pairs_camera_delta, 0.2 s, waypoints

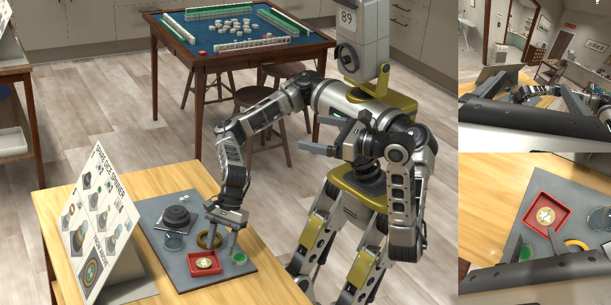R -25 266 1738, -20 96 20, -87 -27 42, 51. L 201 -50 1496, -88 -20 44, 47 -54 70, 110. Base. Camera 1155, 3 -87 -49

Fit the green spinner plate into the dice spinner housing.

R: position x=+37 y=+0 z=+13 rotation rx=+0.1 ry=-2.3 rz=-1.6 | L: position x=+0 y=+0 z=+0 | base forward=+0 left=+0 turn_left=+0.0
